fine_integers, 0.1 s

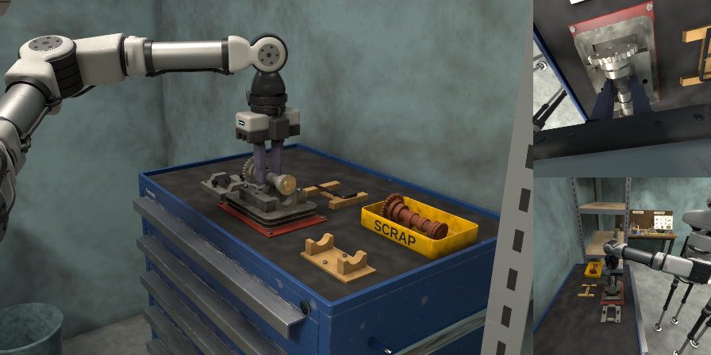R 766 -96 1036, 0 0 -100, 92 -39 0, 23. Base. Camera -35 -618 1357, 79 52 -32, 55 -84 -1
76594,-9631,103622,-26224,-17296,74,2316,0,0,0

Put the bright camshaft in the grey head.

76584,-9622,103216,-26284,-17342,55,3,3,10,0
